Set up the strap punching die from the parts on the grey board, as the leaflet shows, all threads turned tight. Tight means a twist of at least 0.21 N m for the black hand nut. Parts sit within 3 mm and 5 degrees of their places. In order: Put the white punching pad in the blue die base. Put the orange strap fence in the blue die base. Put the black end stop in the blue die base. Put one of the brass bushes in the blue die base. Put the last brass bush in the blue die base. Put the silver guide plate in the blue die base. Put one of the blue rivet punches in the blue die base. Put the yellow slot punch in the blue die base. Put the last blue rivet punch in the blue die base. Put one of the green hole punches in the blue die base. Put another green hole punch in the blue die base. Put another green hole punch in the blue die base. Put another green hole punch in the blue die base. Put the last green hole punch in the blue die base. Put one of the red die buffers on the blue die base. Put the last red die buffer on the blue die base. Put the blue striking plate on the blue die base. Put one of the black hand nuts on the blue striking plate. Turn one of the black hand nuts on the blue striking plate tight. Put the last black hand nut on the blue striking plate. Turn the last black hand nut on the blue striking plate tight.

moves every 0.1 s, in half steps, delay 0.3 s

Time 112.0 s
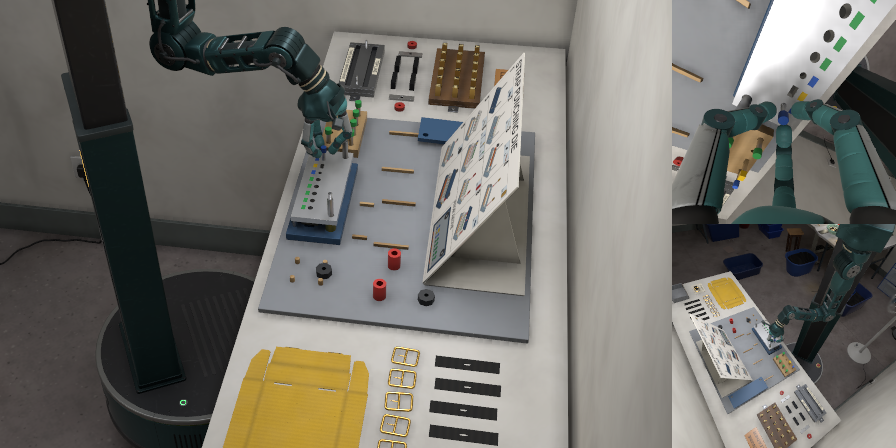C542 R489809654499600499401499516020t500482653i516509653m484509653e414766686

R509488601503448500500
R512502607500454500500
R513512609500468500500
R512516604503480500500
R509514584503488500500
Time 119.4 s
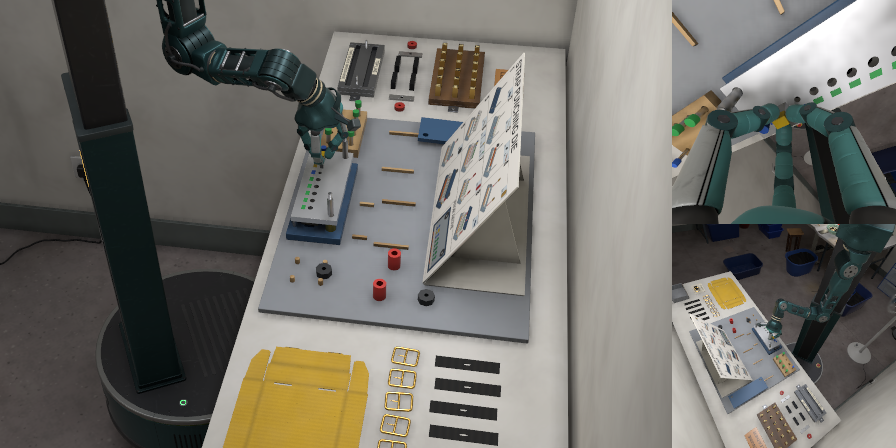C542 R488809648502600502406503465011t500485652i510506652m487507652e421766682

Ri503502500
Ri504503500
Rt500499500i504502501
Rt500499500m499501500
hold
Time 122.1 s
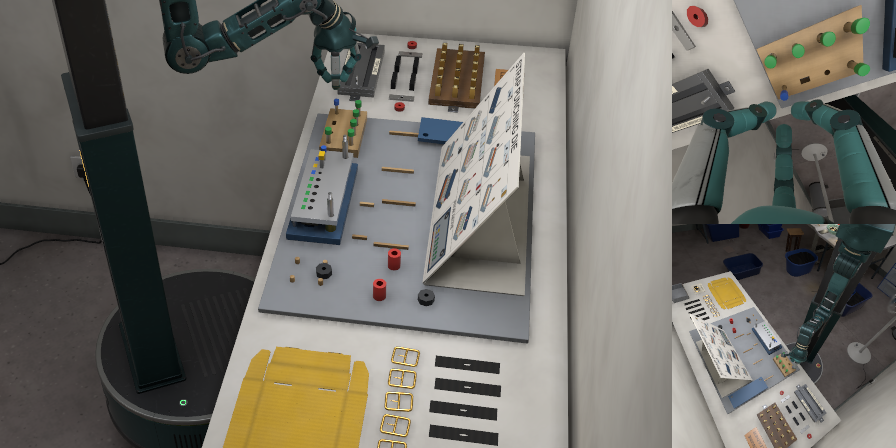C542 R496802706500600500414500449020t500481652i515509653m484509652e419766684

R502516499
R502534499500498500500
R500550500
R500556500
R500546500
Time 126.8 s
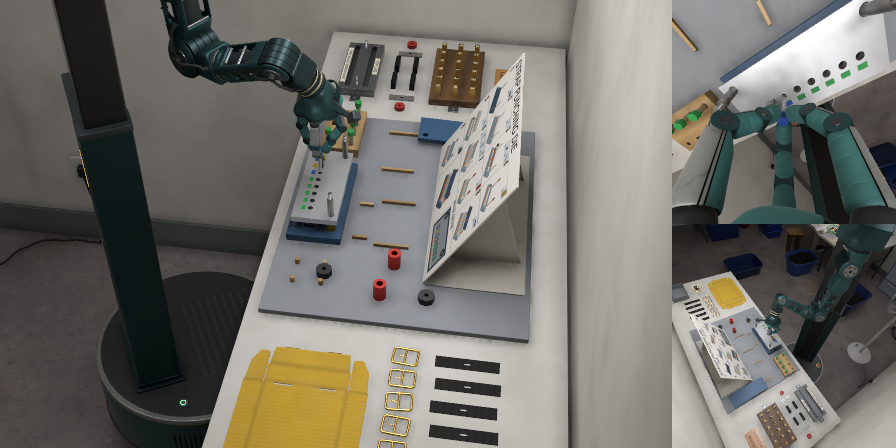C542 R487802643500600500406500465006t500488651i509505652m490506651e425766678

R497514500m512492493
R499516498m512492493
R500516500m512492493
R500518500i488492492m512491492
R500518500i488492492m512491492
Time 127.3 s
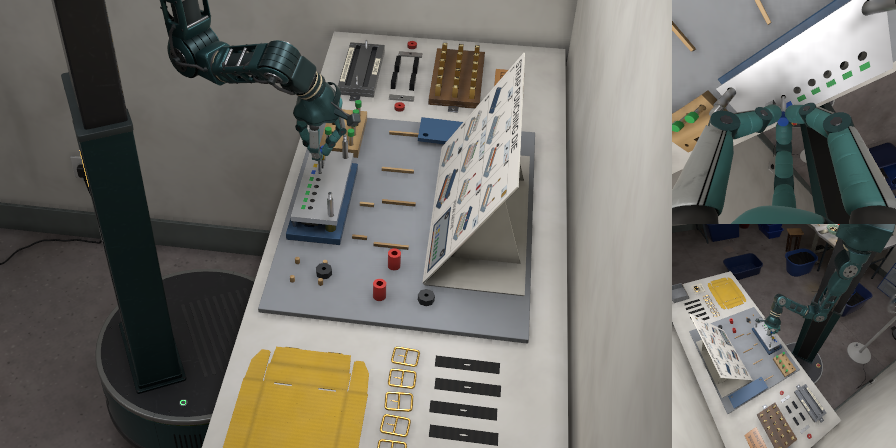C542 R487804643500600500406500465007t500488651i509505652m490506652e424766679

R500516500i488492492m512491492
R500514500i488492493m512491493
R500510500i488492493m512491493
Ri488491493m512491493
Ri488491492m512491492
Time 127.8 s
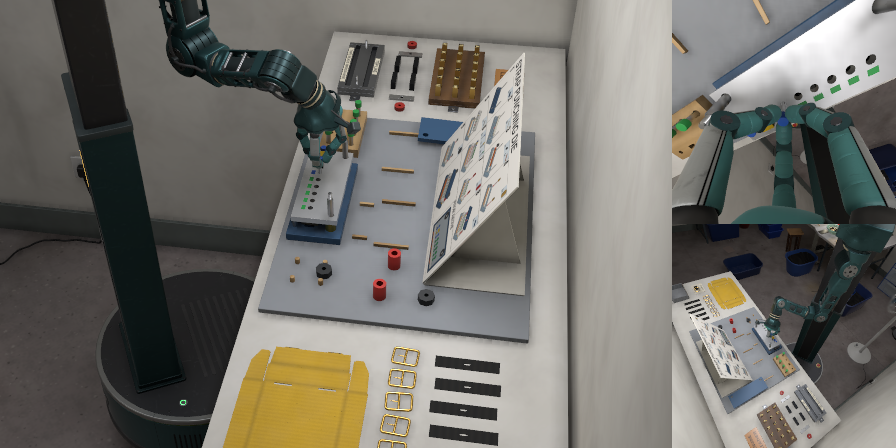C542 R487808643500600500406500465007t500488651i509505652m490506652e423766680

Ri488491492m512491492
Rt500508496i491493494m509493494
Rt500503499i497498499m503498499
Rt500499500i501500500m499500500
Rt500499500i501501500m499501500
Rt500498500i501501500m499501500
Rt500498500i502501500m498501500
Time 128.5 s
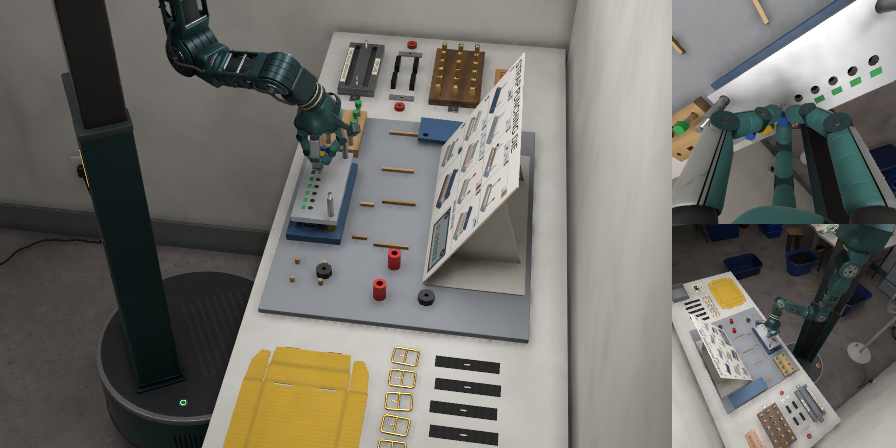C542 R487809643500600500406500465007t500487652i509505652m489506652e423766680

Rt500497500i502501500m498501500
Rt500498500i503502500m498501500
Ri503502500m498501500
Rt500499500i503502500m498501500
hold
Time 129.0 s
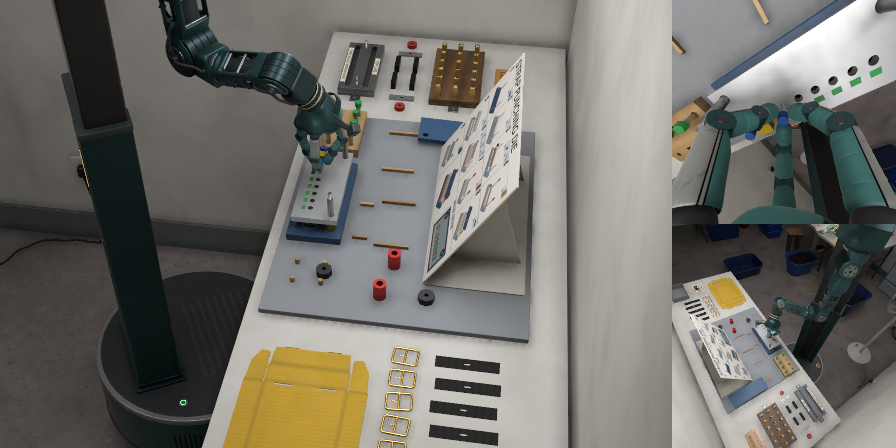C542 R487809643500600500406500465014t500484652i512507652m487508652e423766680

hold
hold
R500474507t500498500i502501500m498501500
R502452519
R504456545
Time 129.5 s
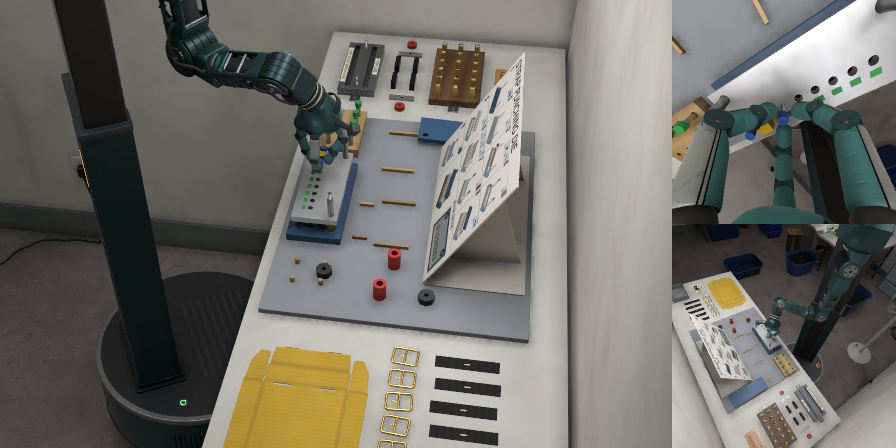C542 R487809643500600500406500465019t500482652i516509652m485509652e423766680

R506472571
R508490590
R509502597
R509508597
R510508588
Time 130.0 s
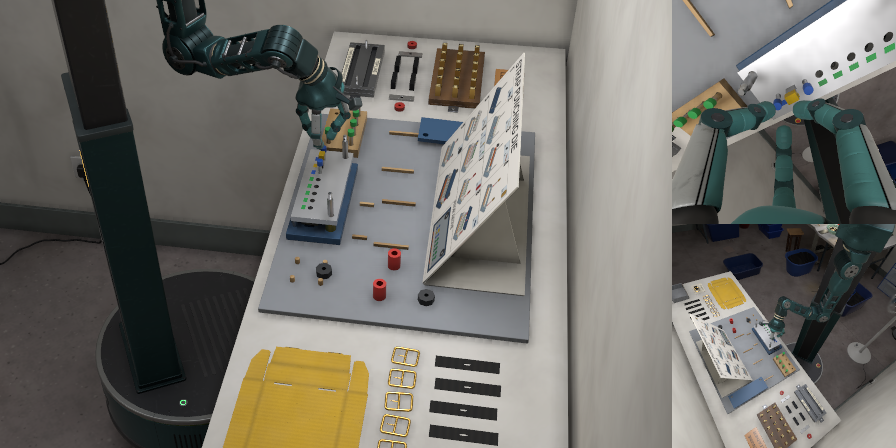C542 R488800654500600500406500465023t500481652i517510652m483510652e421766682

R508506570
R505504546
R504502525
hold
R500500500
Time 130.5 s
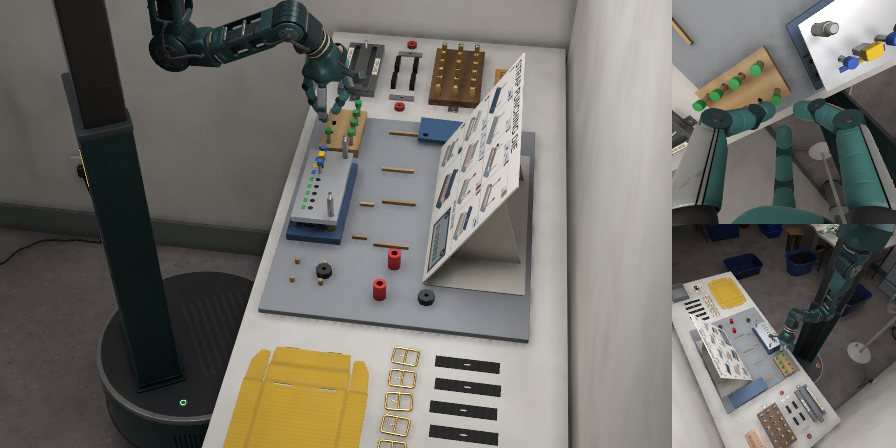C542 R491802677500600500406500465023t500481652i517510652m483510652e414766685

hold
R500502500
R500516500
R502532499499500498500
R502548499
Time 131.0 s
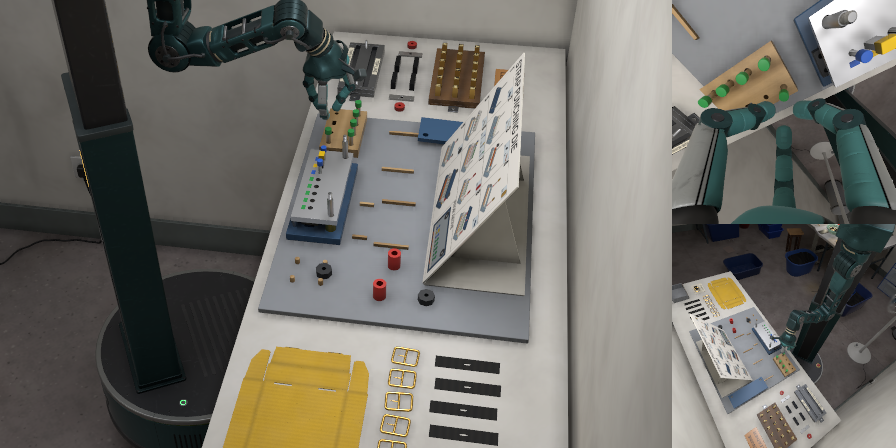C542 R491802679500600500406500465023t500481652i517510652m483510652e413766685

R500556500
R500546500
R500530500
R500516500
hold
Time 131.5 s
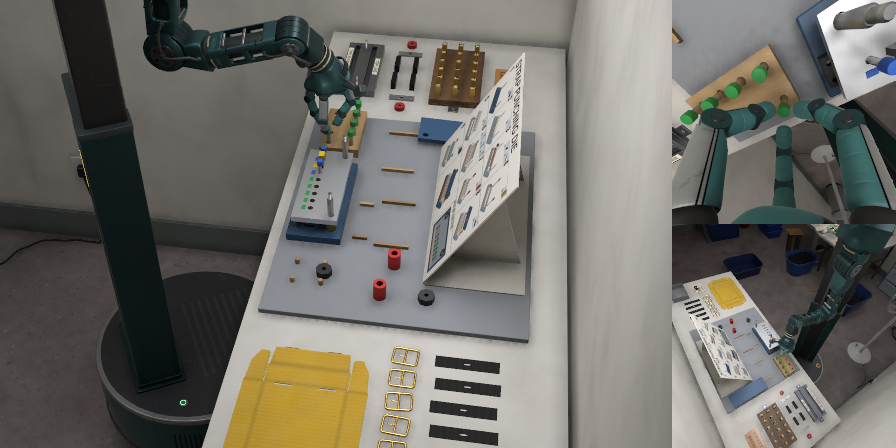C542 R491813679500600500406500465023t500481652i517510652m483510652e411766685

hold
Rt500502500i498499500m502499500
Rt500504500i496498500m504498500
hold
Rt500504501i496497500m504498500
Rt500499500i499499499m501499499
Rt500504498i494497497m506497497
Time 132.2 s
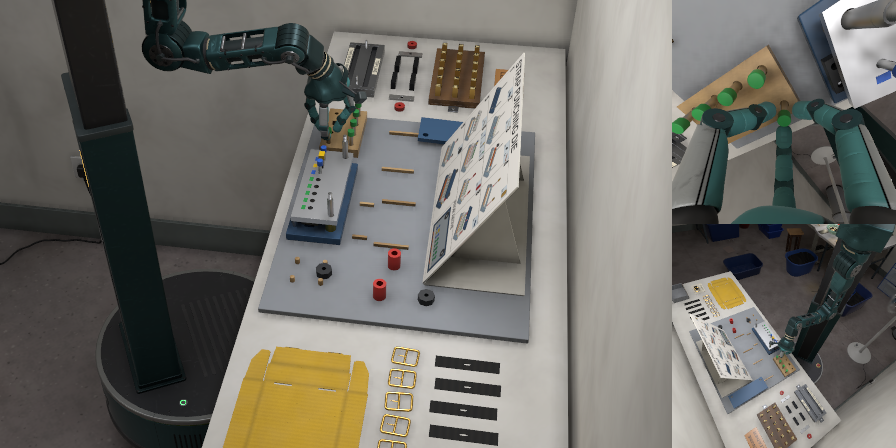C542 R491816679501600500406501465020t500482652i516509653m484509652e410766685

Rt500508496i489494494m511494494
Rt500512495i485491492m515492492
hold
hold
Rt500510495
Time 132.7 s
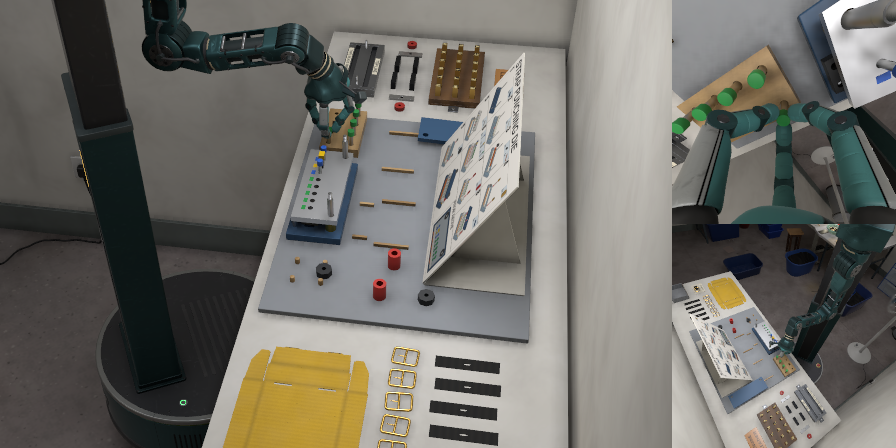C542 R491816679501600500406501465011t500486651i512507651m488507651e410766685

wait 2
R499468498
R499436496
R498414481
R498406464
R493416442501500502500
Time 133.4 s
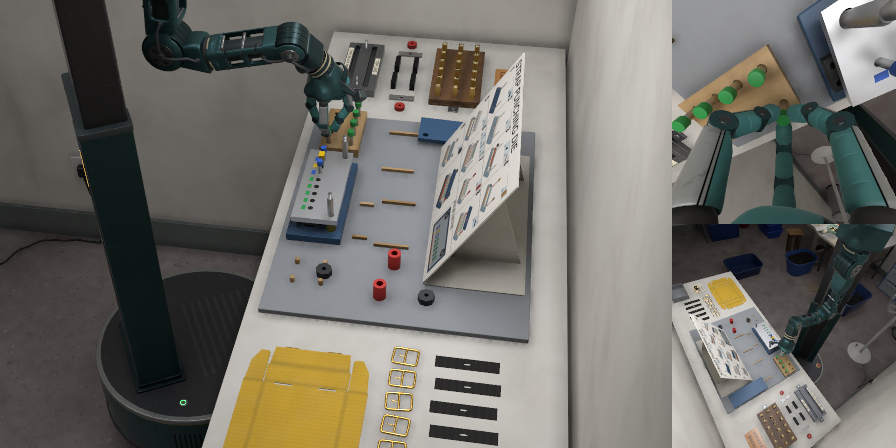C542 R491814679501600500406501465009t500486652i511506651m489506651e410766685

R492430420
R491446406
R489460397
R488478396
R488498399
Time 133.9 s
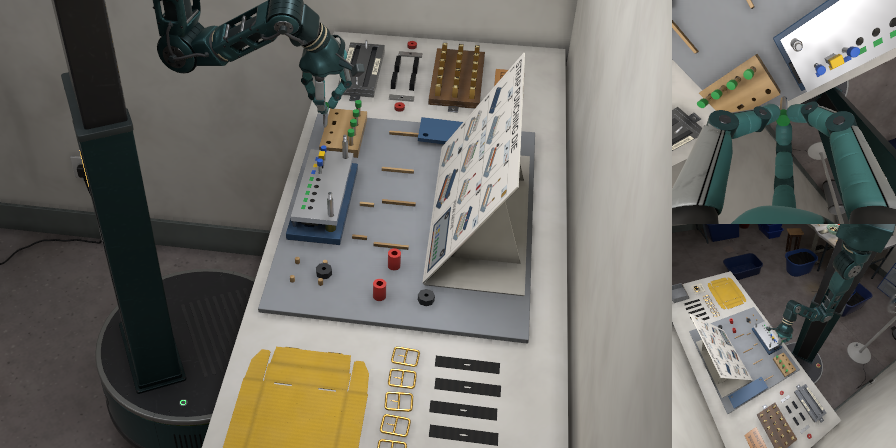C542 R490791667501600500406501465009t500486652i511506651m489506651e420766683

R490538422
R494572449
R496574478
R499556496498500501500
R501530502
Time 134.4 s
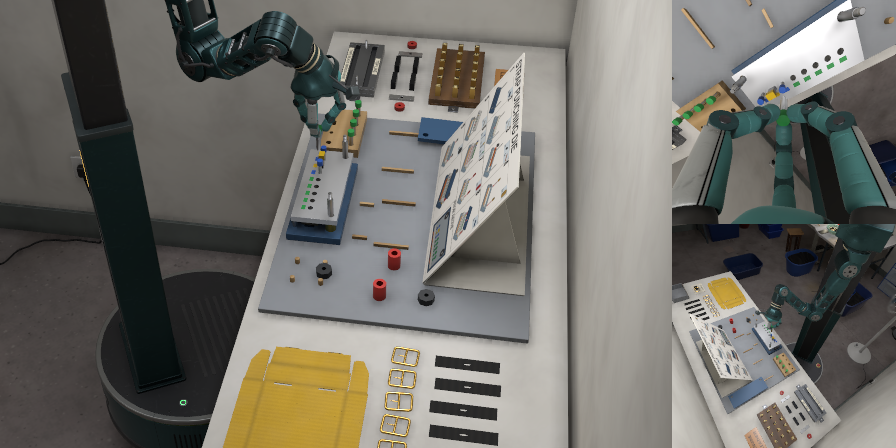C542 R487789641501600501406501465009t500486652i511506651m489506651e429765674

hold
R500500500
hold
hold
R498502501498500497500
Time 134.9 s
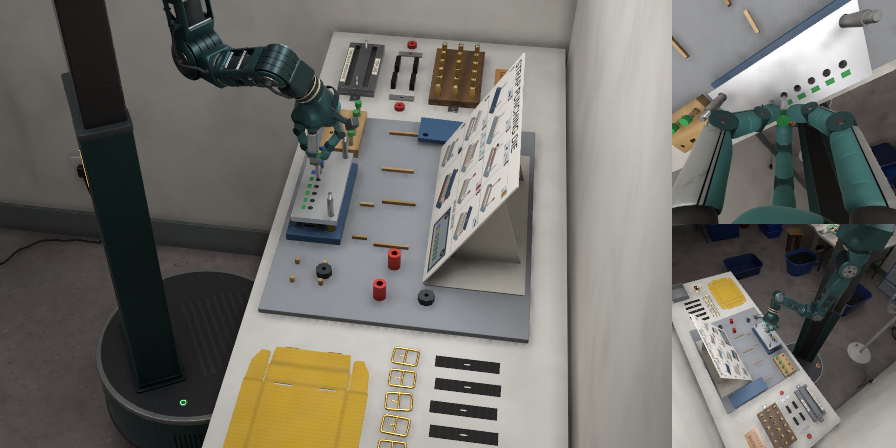C542 R486801638500600501406500465009t500486652i511506651m489506651e427765676

R497508502
R498514501498500497500
R500518500
R500520500
R500520500
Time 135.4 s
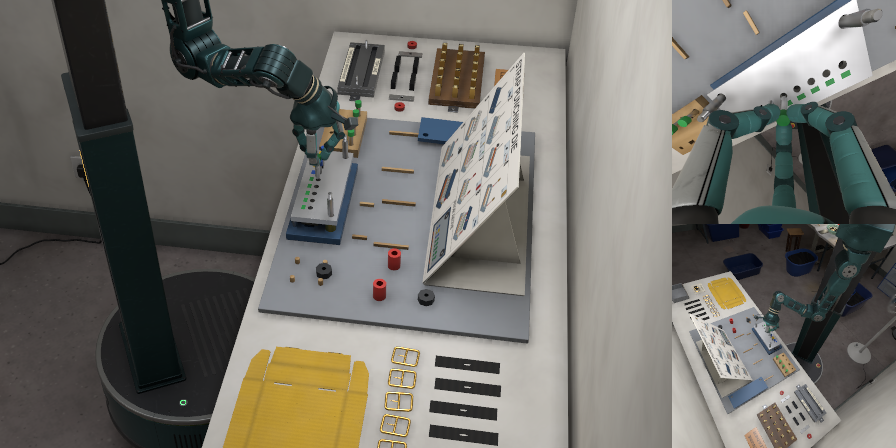C542 R486802638501600499407501465009t500486652i511506651m489506651e425766677

R500520500
R500518500
hold
R500502500
hold
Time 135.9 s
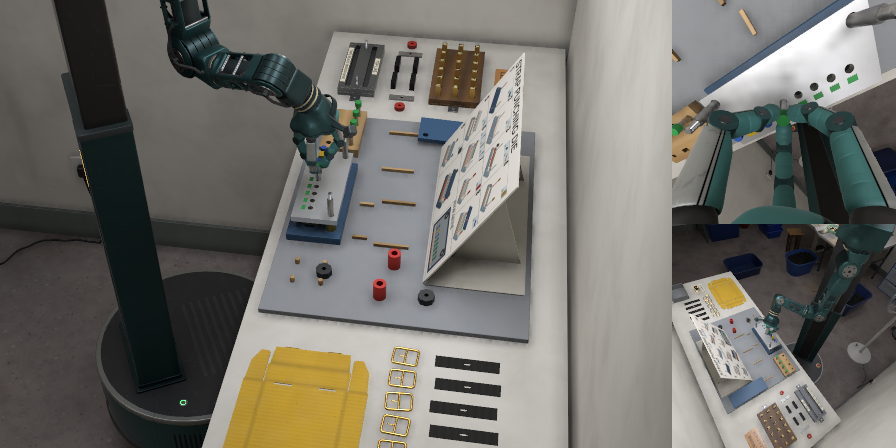C542 R486808638502600499407502465009t500486652i511506651m489506651e424766679

hold
R500500500t500505498i493496497m506496497
Rt500500499i499500500m501500500
Rt500499500i501500500m499500500
Rt500498500i501501500m499501500
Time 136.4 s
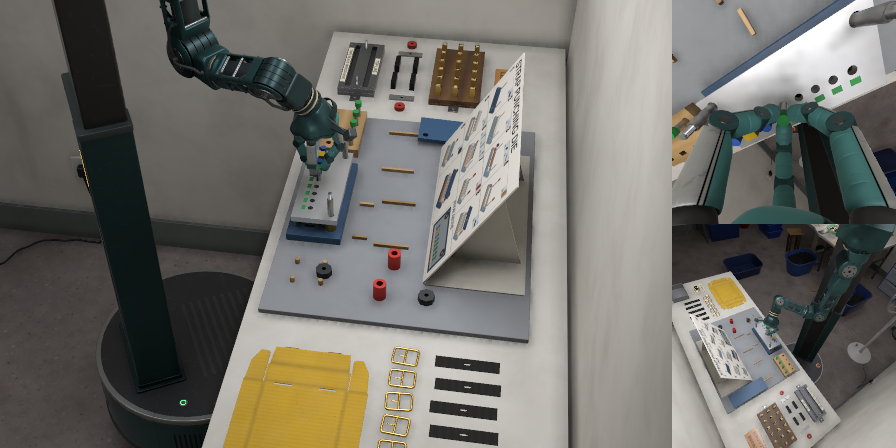C542 R486809638502600499406502465009t500486652i511506651m489506651e424766679

Rt500498500i502501499m498501499
Rt500497499i502501499m498501499
Rt500498500
Ri503502501m498501501
Rt500499501m498501501
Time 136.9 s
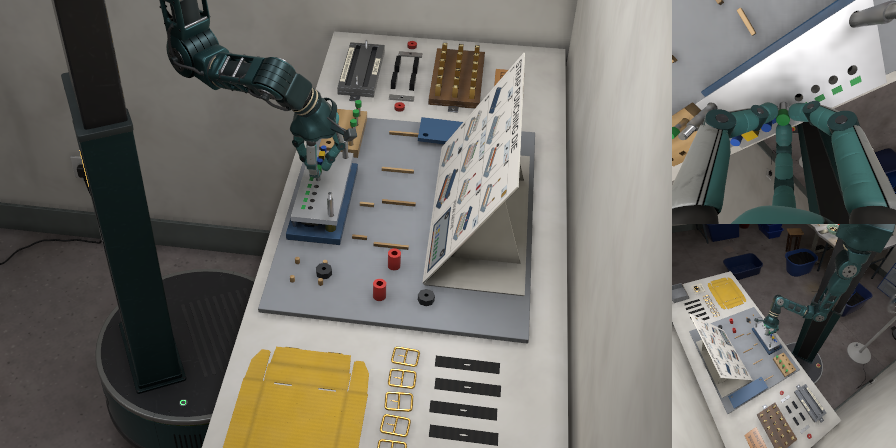C542 R486809638502600499406502465015t500483652i513508652m487508651e424766679

Rm498501501
Rm498501501
Rt500499500i501501500
hold
R500486503
R500462510
R502452529503500500500
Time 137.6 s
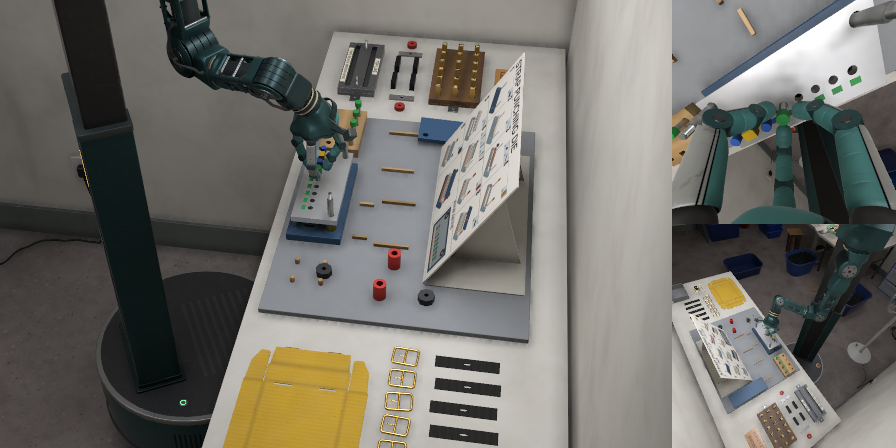C542 R486809638502600499406502465021t500481652i516509652m484509652e424766679

R504458558
R505474579501500502500
R507490591
R515498595501500502500
R528504592
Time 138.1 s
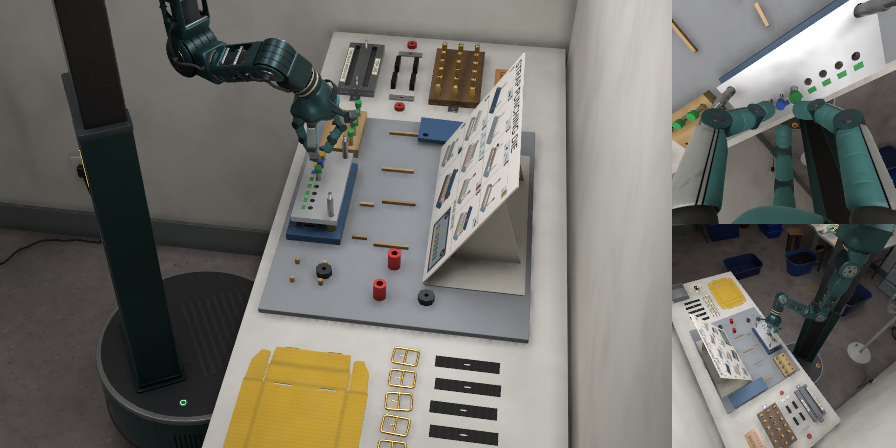C542 R487800644502600500406502465023t500480652i517510652m483510652e423766680

R544508580
R558512569503500500500
R560512552
R548510533
R531506517
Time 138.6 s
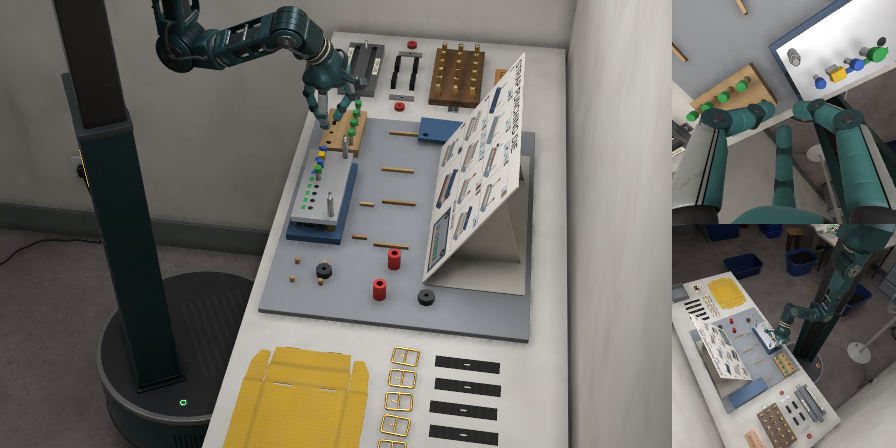C542 R493800669501600499406500465023t500480652i517510652m483510652e418766684

hold
R500500500500500500500
hold
R500500500
R500510500
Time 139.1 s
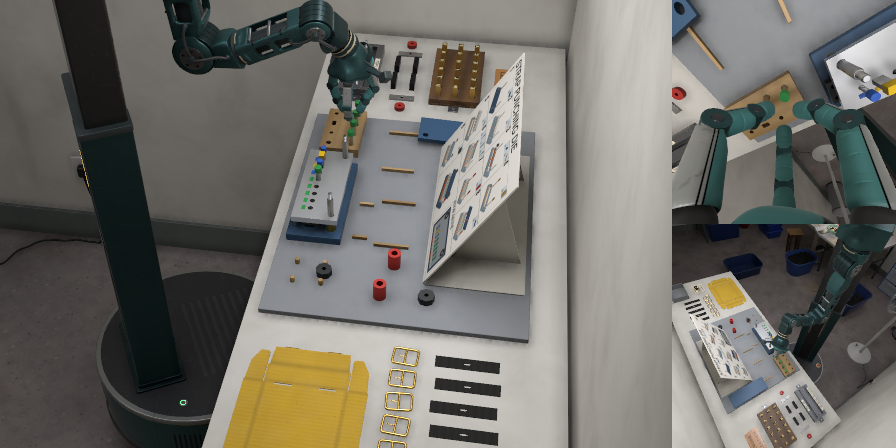C542 R504802677500600500406500465023t500480652i517510652m483510652e425766682

R500524500
R500540500
R500554500
R500552500
R500538500
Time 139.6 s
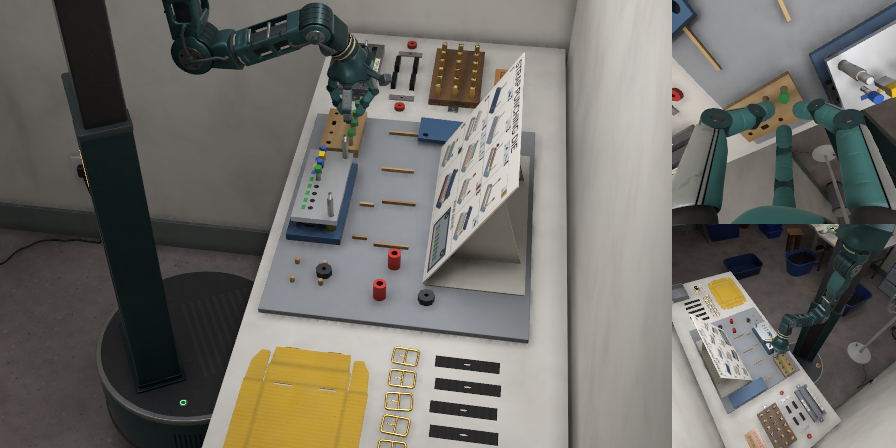C542 R503805677500600500406500465023t500480652i517510652m483510652e425766683

R500522500
R500510500
hold
hold
Rt500505500i496498500m504498500
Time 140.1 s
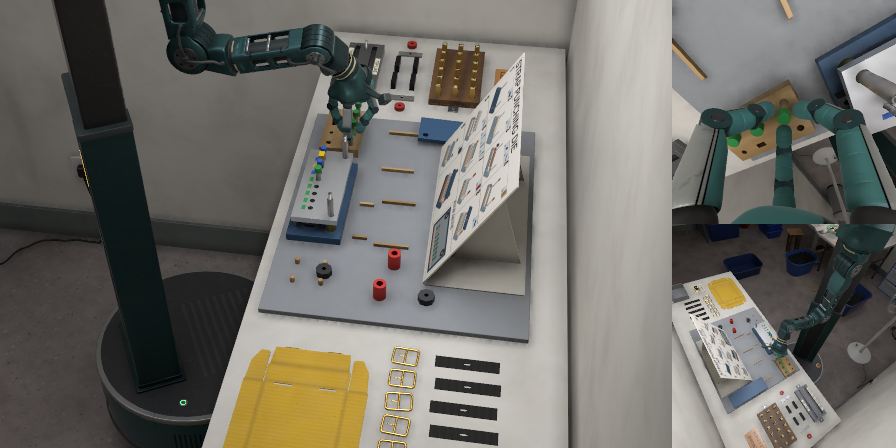C542 R503816677500600500406500465023t500480652i517510652m483510652e423766683

hold
Rt500505500i496498500m505497500
Rt500501500i499500500m501499500
Rt500504498i495497497m505497497
Rt500508496i490494494m511494494
Rt500512494i485491491m515491491
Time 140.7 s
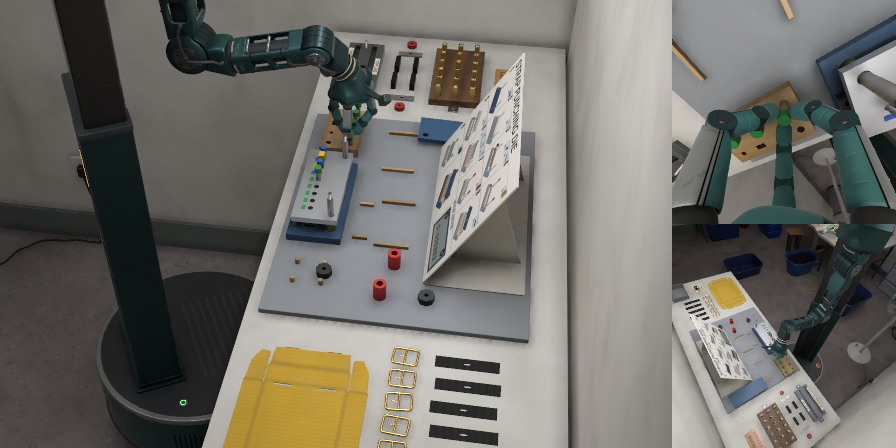C542 R503816677500600500406500465014t500485652i514508652m487508653e422766683

Ri487492493m514492492
Rt500510495
hold
hold
R500470500
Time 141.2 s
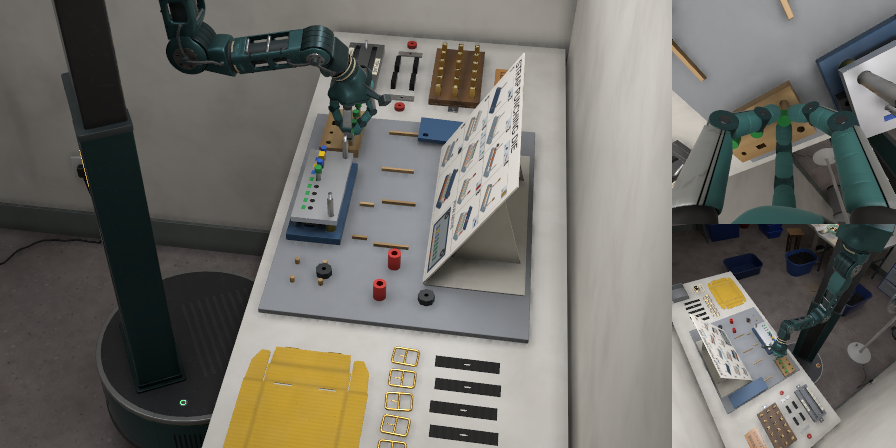C542 R503816677500600500406500465010t500487651i512507651m489506651e422766683

R501440494
R507424472
R511424449
R517442424
R521464406
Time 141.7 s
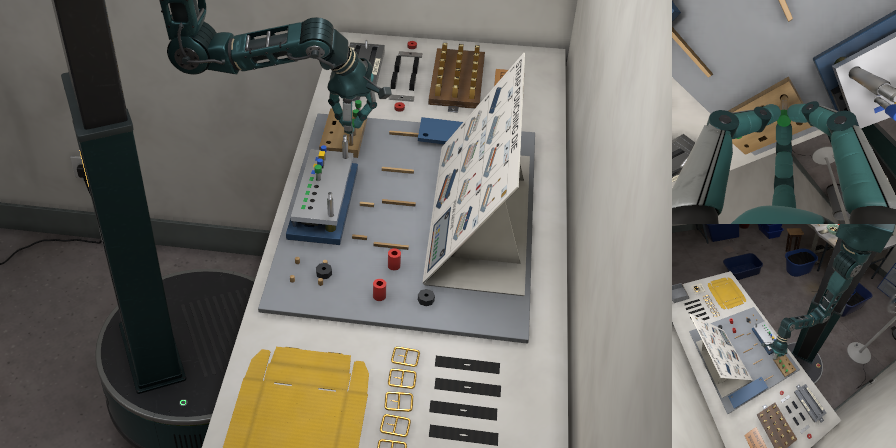C542 R503810677500600500406500465010t500487651i512507651m489506651e423766683

R522474400
R517476401
R499476403
R473478409
R439486433
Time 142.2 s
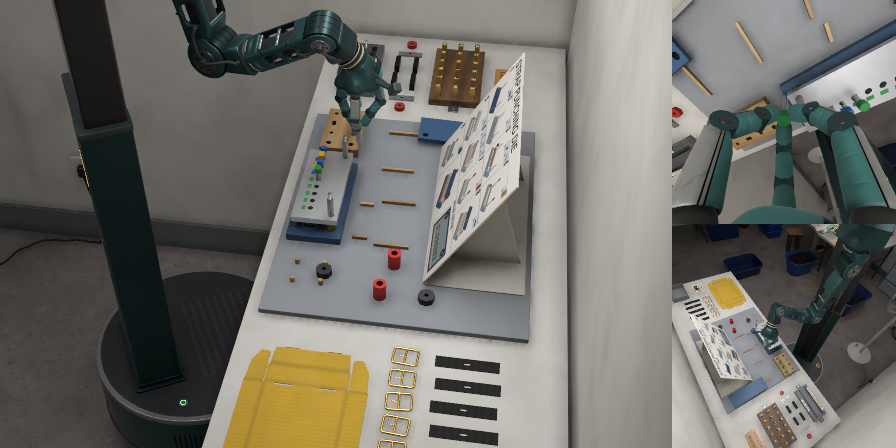C542 R508796656500600501406500465010t500487651i512507651m489506651e436764675

R414496457
R411516475
R421534485
R451544492
R480544497
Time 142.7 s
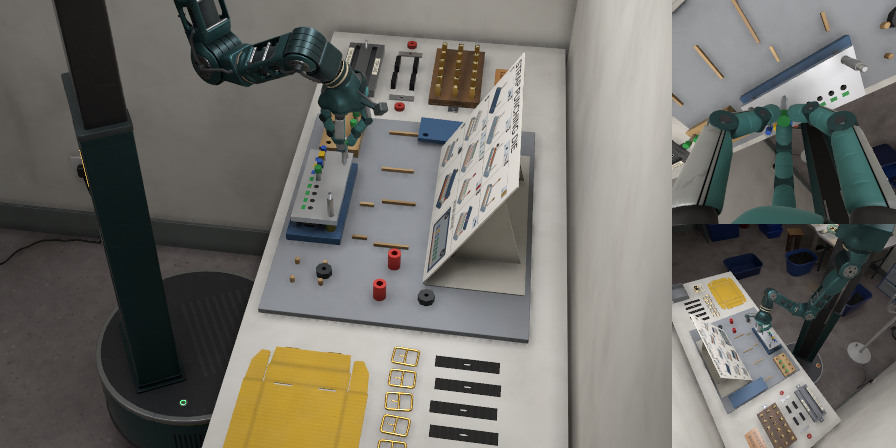C542 R497792635500600501406501465010t500487651i512507651m489506651e436763668

R496528498
hold
hold
hold
hold
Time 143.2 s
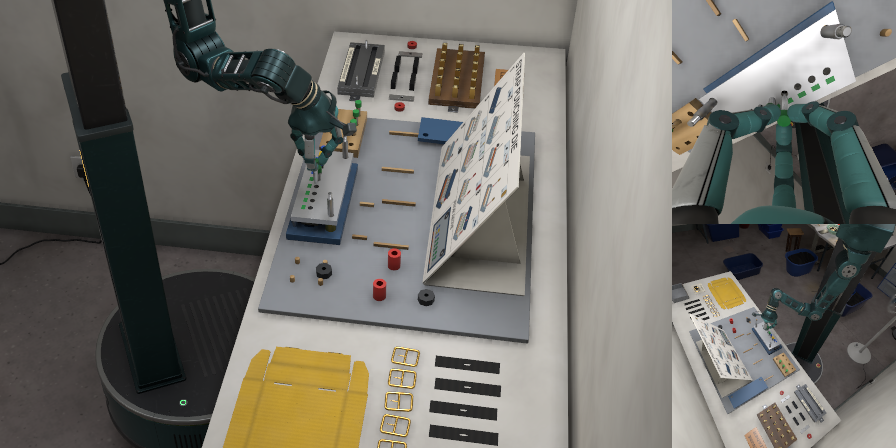C542 R485801632500600500406500465010t500487651i512507651m489506651e428765673

R501508502
R501516502500498500500
R500518500
R500518500
R500518500
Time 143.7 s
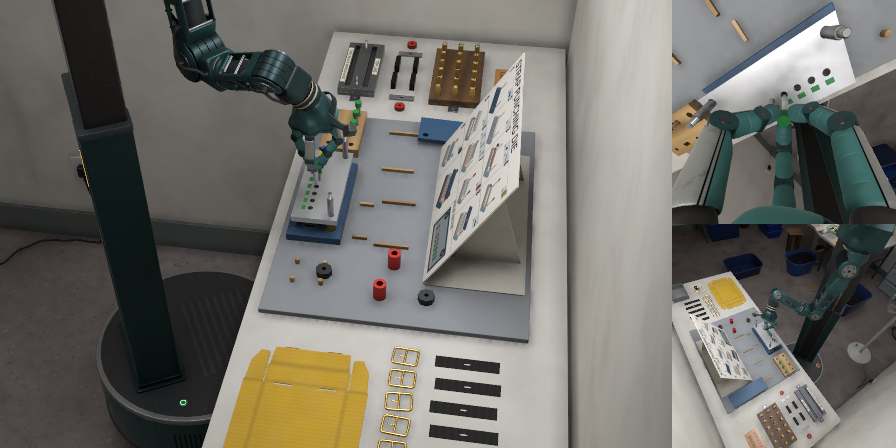C542 R485802632500600500406500465010t500487651i512507651m489506651e428765673

R500518500
R500516500
R500514500
R500508500
hold
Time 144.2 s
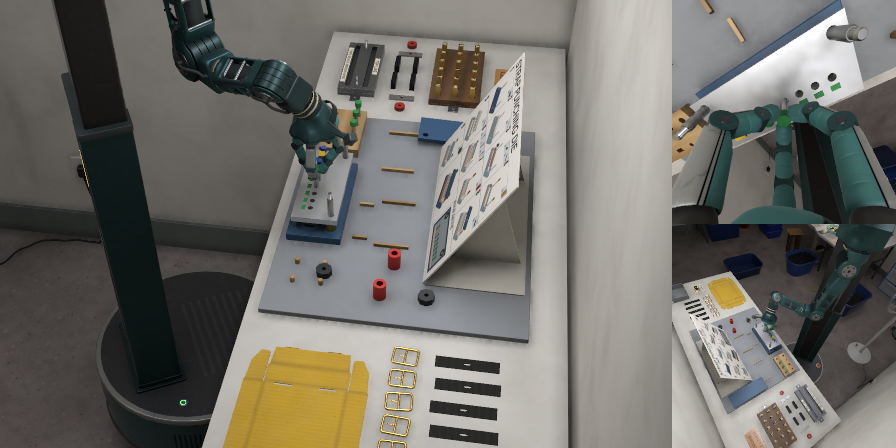C542 R486807632500600500407500464010t500487651i512507651m489506651e427765674

R500500500
R500500500
Rt500508496i491494495m509494495
Rt500503499i497498499m503498499
Rt500499500i501500500m499500500
Rt500499500
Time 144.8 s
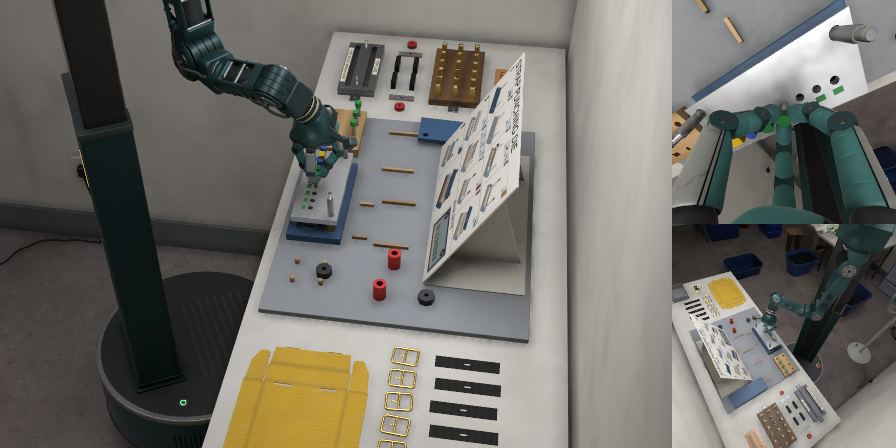C542 R486809632500600500407500464010t500487651i512507651m489506651e427765675

Rt500498499i501501499m499501499
Rt500498499i502501499m498501499
Rt500497500i502501500
Rt500498500m498501500
Rt500498501i502501501m497501501
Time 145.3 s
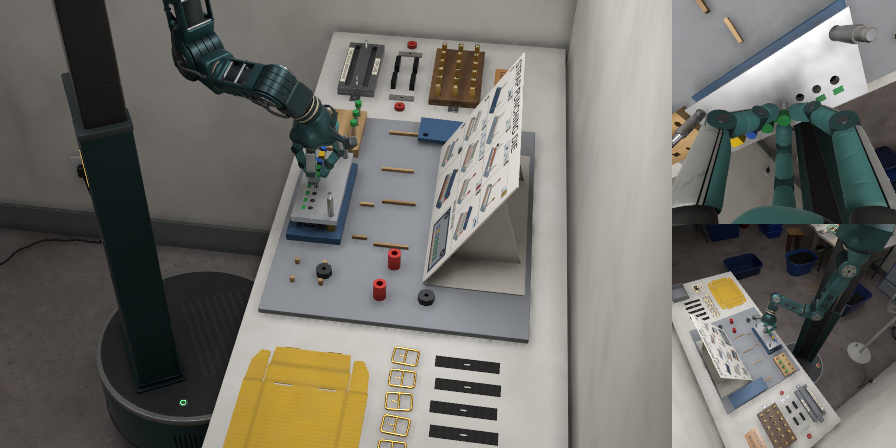C542 R486809632500600500407500464014t500484651i513508651m487507652e427765675

Ri502501501
Rt500498501m498501501
hold
hold
hold
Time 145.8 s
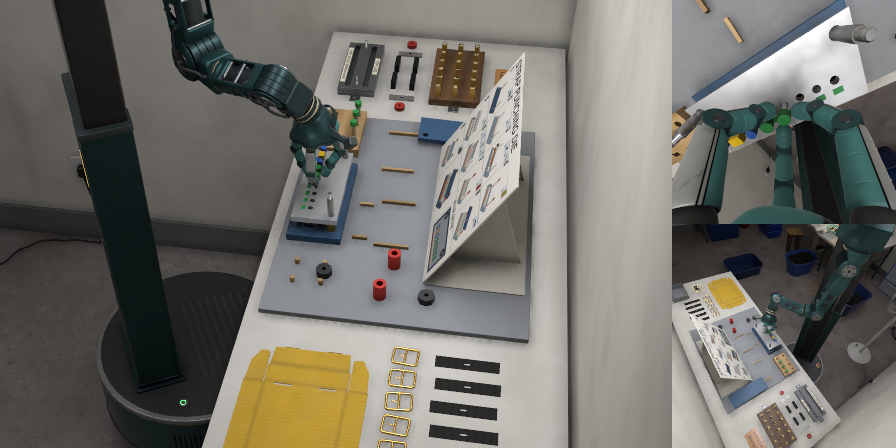C542 R486809632500600500407500464020t500481652i516509652m484509652e427765675

hold
hold
hold
R500474507
R502450519
R504452545
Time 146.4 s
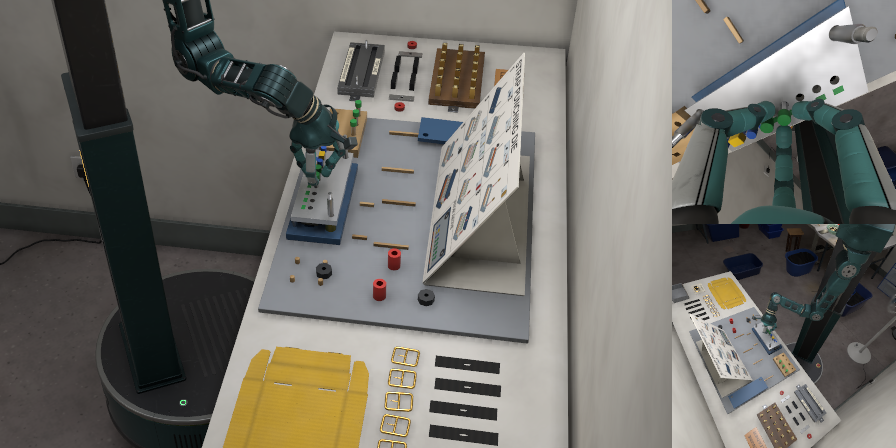C542 R486809632500600500407500464022t500480652i516509652m484509652e427765675

R503468573
R505482592
R507494598
R513502599502502499500
R519504597
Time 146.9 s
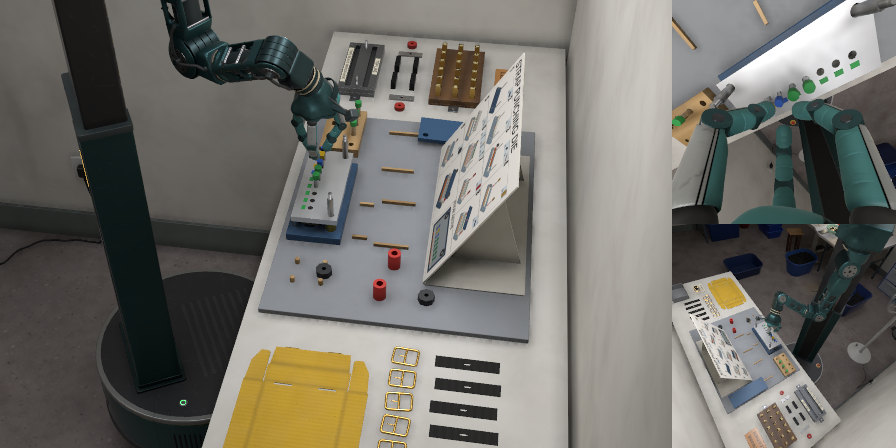C542 R486799644500600500407500464022t500480652i516509652m484509652e425766678

R531504592
R543506588
R552510581
R558512572
R551510554
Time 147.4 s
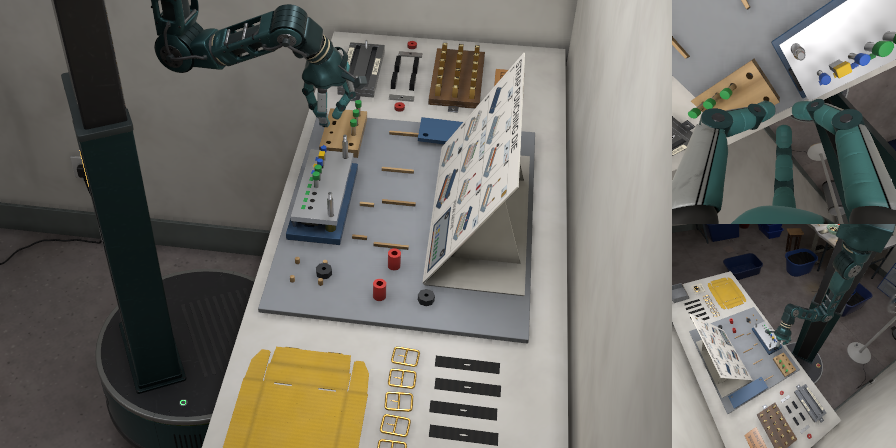C542 R492800671500600500406500465022t500480652i516509652m484509652e417766684

R537506535
R518502517
R505500504
hold
hold
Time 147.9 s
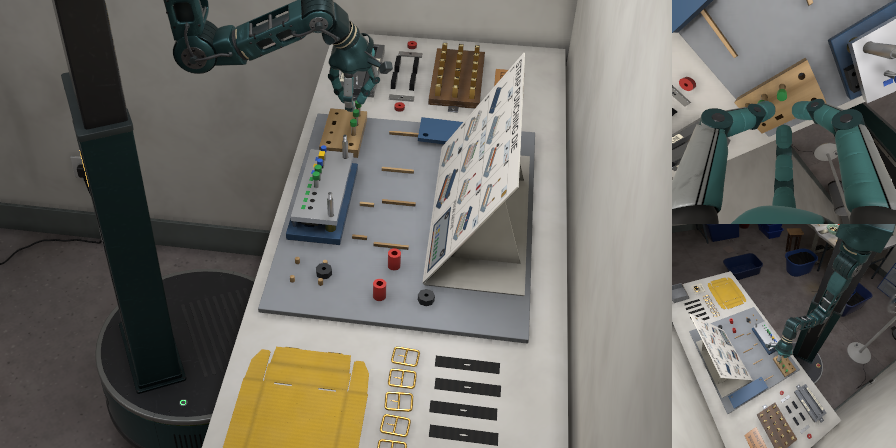C542 R505802686500600500406500465022t500480652i516509652m484509652e425766683

hold
hold
R500516500498500501500
R499534498
R499550498
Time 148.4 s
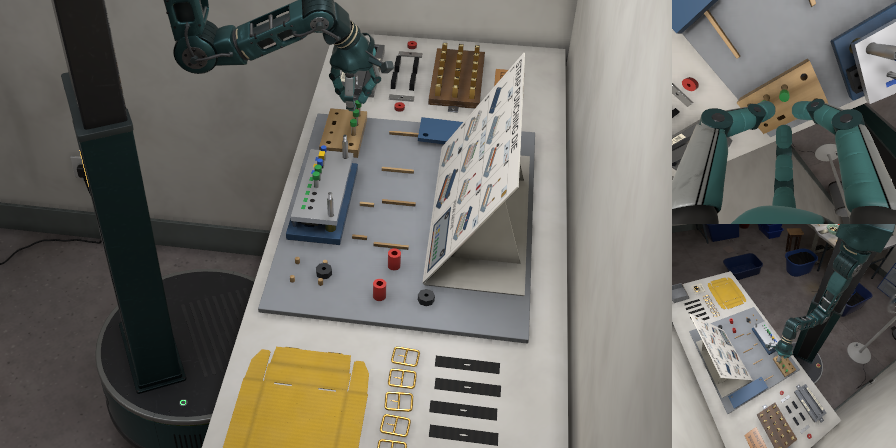C542 R505802686501600501406501465022t500480652i516509652m484509652e426766683

R500556500
R500546500
R500530500
R500516500
hold
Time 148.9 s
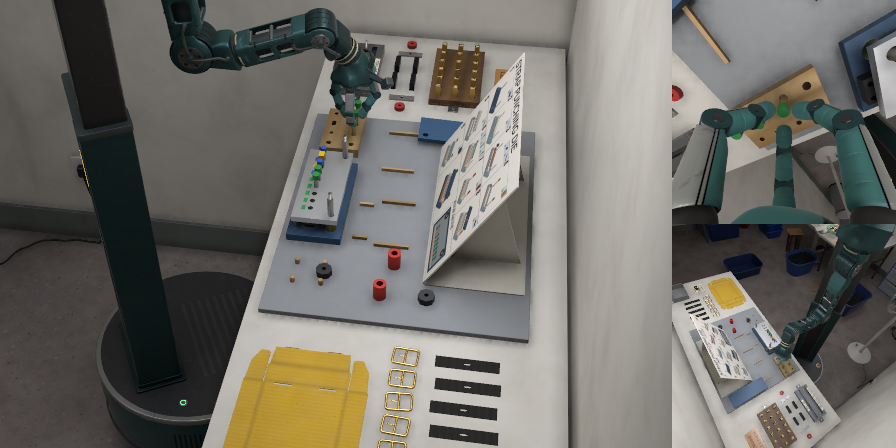C542 R505813686500600500406500465022t500480652i516509652m484509652e424766683

hold
Rt500503500i498499500m502499500
Rt500505500i496498500m504498500
hold
Rt500504500i496498500m504498500
Rt500503499i496498498m504498498
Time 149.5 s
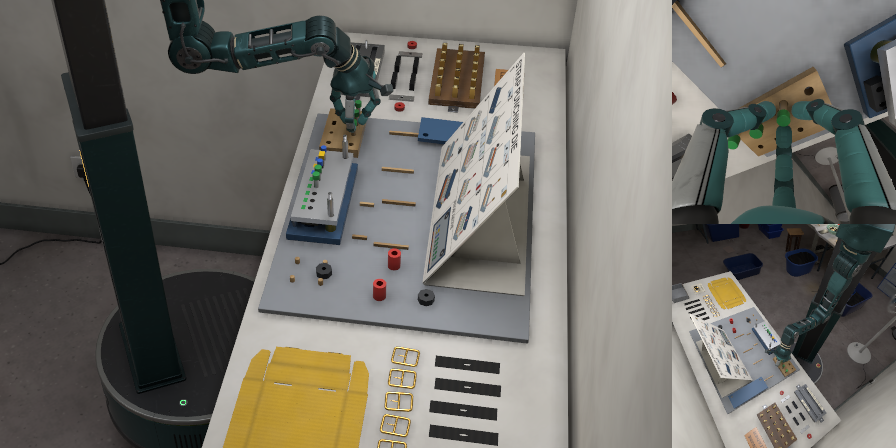C542 R505816686500600500406500465020t500482652i516509652m484509652e423766683

Rt500507497i491495495m509495495
Rt500511494i486492491m514492491
hold
Ri487493493
hold
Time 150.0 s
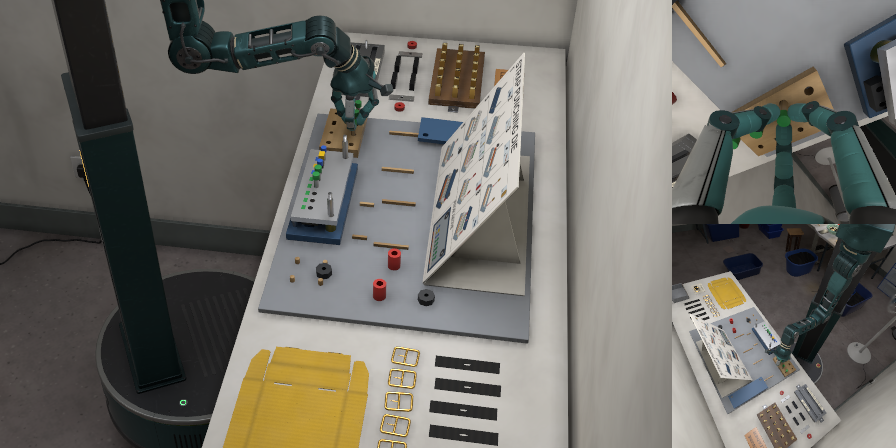C542 R505816686500600500406500465011t500486652i512507651m488507652e423766683

hold
R500470500
R501440494
R505426474
R510426447
R513444422
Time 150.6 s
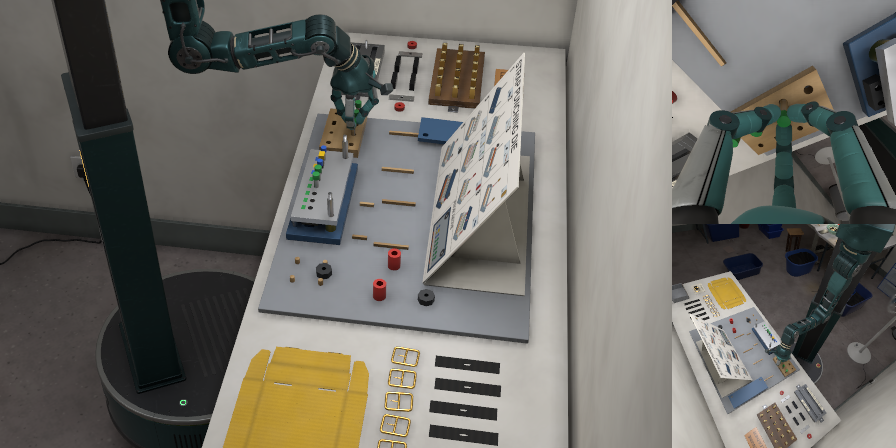C542 R505814686500600500406500465010t500487652i511506651m489507651e423766683

R514466403
R515478398
R515478398
R512478397
R505480398
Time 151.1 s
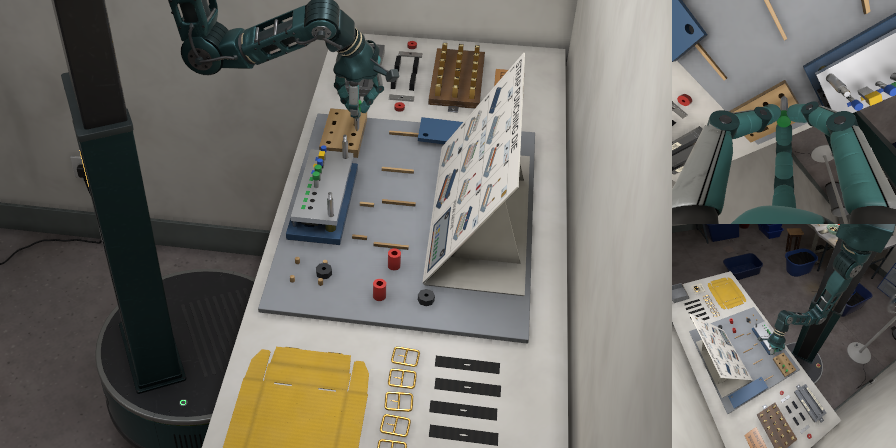C542 R507798670500600500406500465010t500487652i511506651m489507651e432765680

R481484403
R456486413
R429490431
R413498449
R412518464
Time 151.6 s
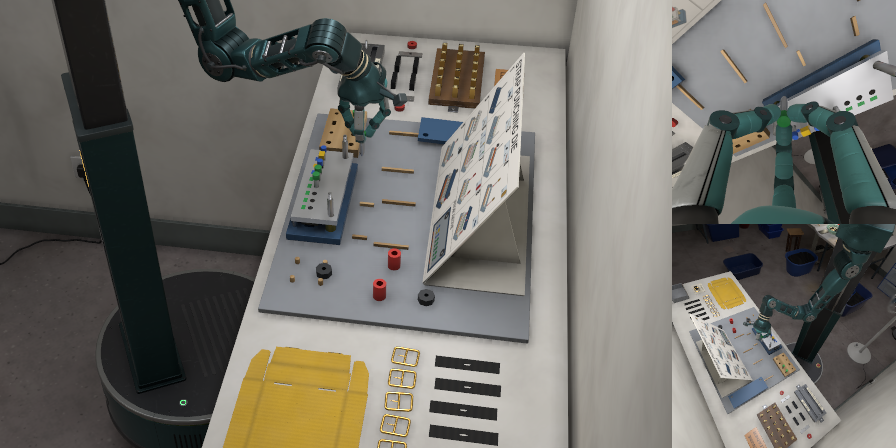C542 R508792642500600500406500465010t500487652i511506651m489507651e441762669

R425536474
R455544484
R481544492
R496528498
hold
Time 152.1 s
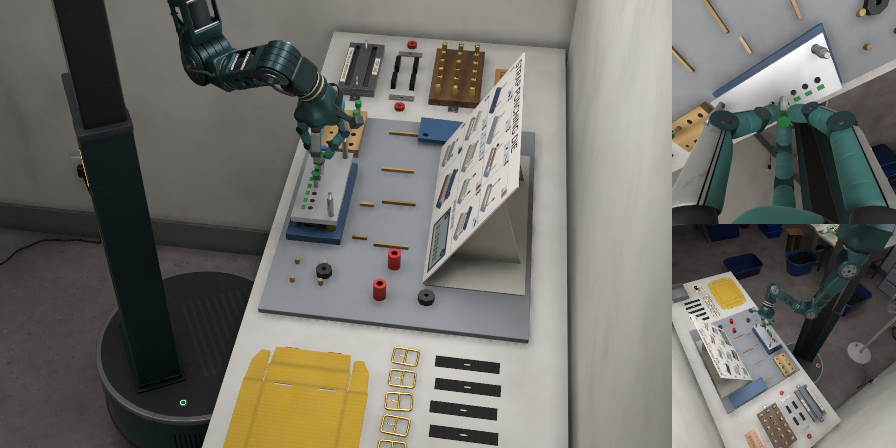C542 R487795628501600500406501465010t500487652i511506651m489507651e432764668

hold
hold
hold
R499508498
R500516497499500498500
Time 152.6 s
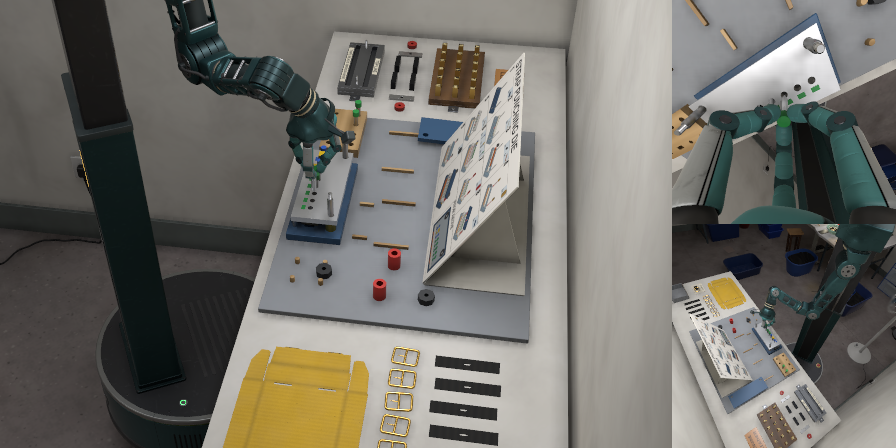C542 R485801627500600500406500465010t500487652i511506651m489507651e429764670

R500518500
R500518500
R500518500
R500518500
R500518500
